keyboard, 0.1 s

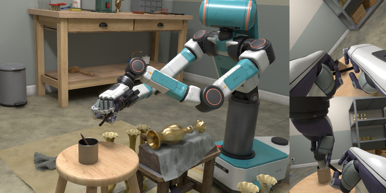R -136 434 1160, -2 53 -85, -86 -44 -25, 7, tips 18 29 104, 18 66 105, 6 36 87, -9 31 78, -19 32 71. L -116 414 1138, -1 98 -21, 78 14 60, 0, tips 18 -39 104, 19 -56 103, 7 -33 77, -8 -29 70, -17 -31 62. Camera 984, 1 27 96, 100 -5 0

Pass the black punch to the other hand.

R> f3 s4
